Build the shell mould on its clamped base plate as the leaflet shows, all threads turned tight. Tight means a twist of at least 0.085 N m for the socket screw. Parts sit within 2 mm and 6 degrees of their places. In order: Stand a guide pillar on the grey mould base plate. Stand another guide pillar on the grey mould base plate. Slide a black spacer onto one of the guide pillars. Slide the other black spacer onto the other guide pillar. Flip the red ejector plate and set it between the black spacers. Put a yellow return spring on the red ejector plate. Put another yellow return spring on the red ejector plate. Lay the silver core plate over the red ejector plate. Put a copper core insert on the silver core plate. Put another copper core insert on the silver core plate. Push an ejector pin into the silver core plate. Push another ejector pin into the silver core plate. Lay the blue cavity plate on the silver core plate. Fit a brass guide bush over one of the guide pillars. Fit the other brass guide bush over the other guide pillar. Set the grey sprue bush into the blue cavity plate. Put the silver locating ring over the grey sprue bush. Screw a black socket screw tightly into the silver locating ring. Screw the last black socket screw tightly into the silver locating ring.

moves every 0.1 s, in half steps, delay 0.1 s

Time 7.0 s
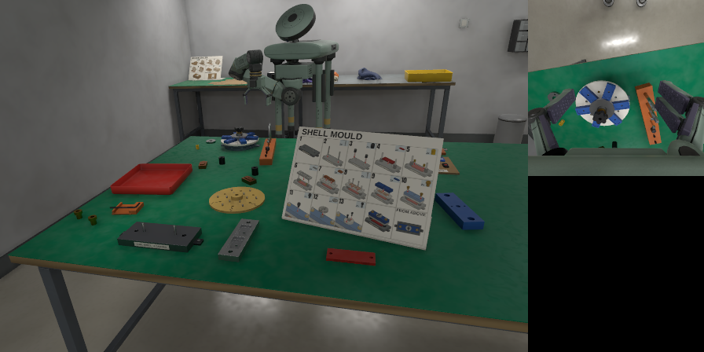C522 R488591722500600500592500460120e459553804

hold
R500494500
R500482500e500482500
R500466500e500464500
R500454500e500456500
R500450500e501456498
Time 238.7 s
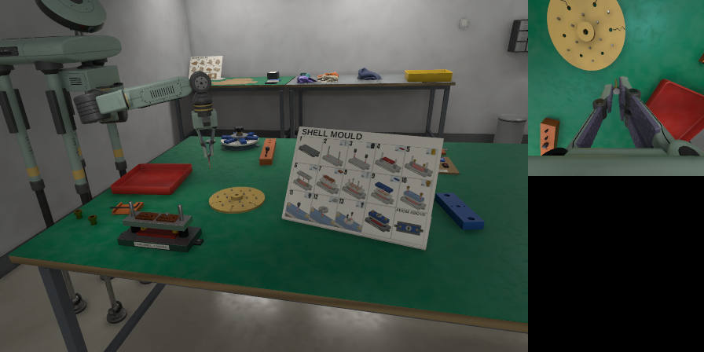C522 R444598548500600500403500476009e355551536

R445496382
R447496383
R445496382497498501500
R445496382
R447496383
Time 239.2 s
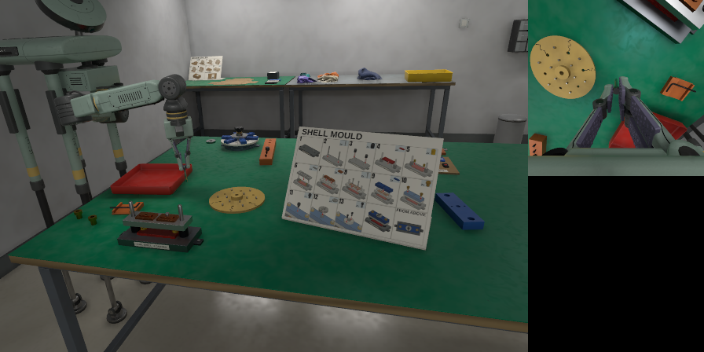C522 R428596515500600500403500474009e341552534

R450496389500498500500
R454496400
R459498415
R465498425
R472498437
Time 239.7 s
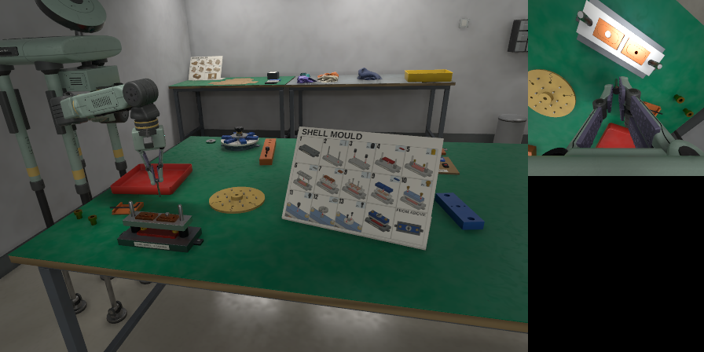C522 R415596487500600501404501473009e340552534

R479498450
R486498463
R491498475
R495500488
hold
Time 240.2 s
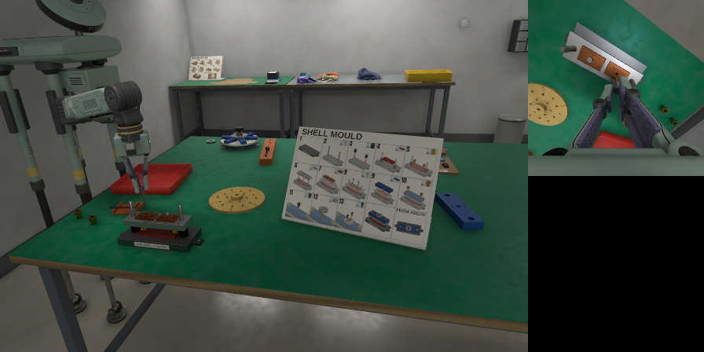C522 R409595474500600501404500473009e344552534

hold
hold
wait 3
R503516499
R504530497498500499500
R503532499
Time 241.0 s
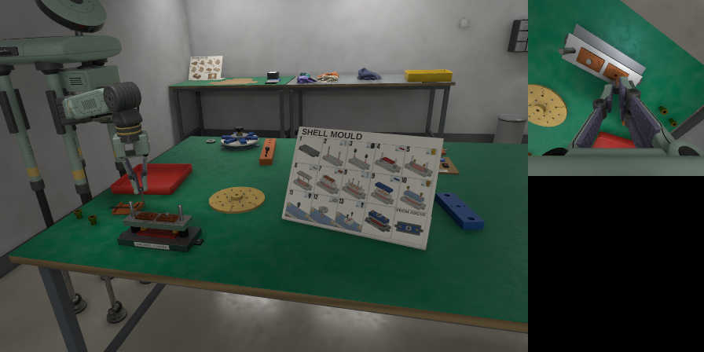C522 R409596474500600500404500473009e344552534

R500522500
R500510500
hold
R500500500
hold
R500502500
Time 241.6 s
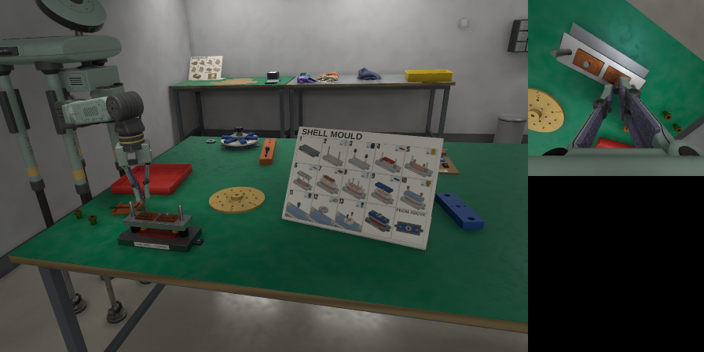C522 R409601474500600499404500473009e342555533

R500514500
R500530500
R500544500
R500550500
R500542500
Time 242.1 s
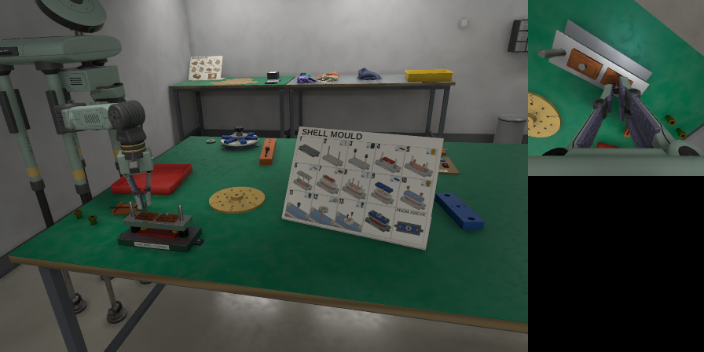C522 R409609474500600499404500473009e341558533

R500528500
R500514500
hold
hold
R500502500
R500504500
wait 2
R498502499
R496502498
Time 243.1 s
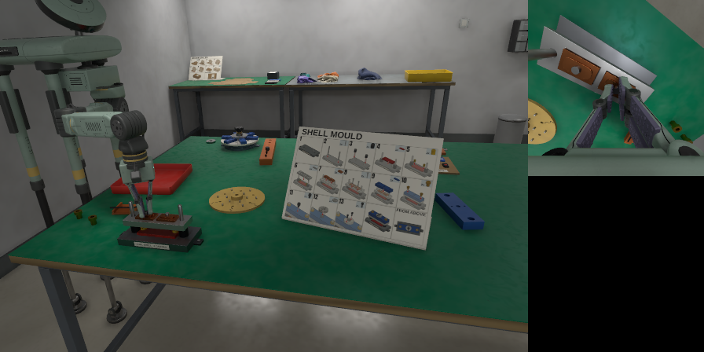C522 R409614474500600499404500473009e340561532

R496500498
hold
hold
R496500500
hold
hold
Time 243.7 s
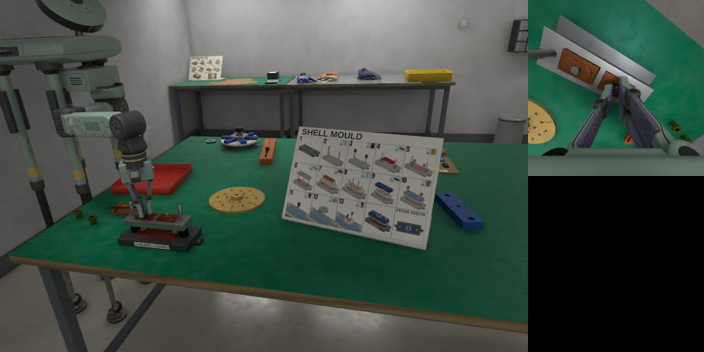C522 R409614474501600499404501473009e340561532

hold
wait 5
R498500499500500500513
hold
hold
hold
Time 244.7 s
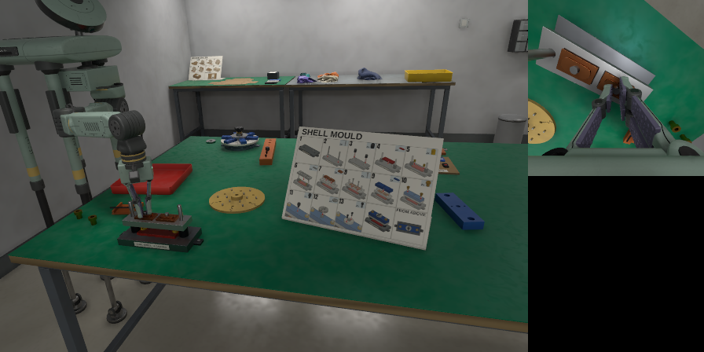C522 R408614474501600500404500473014e339561532

hold
hold
hold
hold
R500494500
R500478500
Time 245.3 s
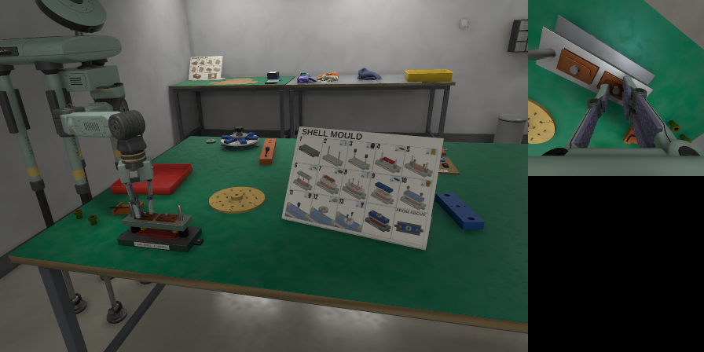C522 R408614474500600500404500473022e339561532

R504454502500496500500
R507430504500492500500
R530428521500476500540
R565448544500446500540
R590472560499428502540
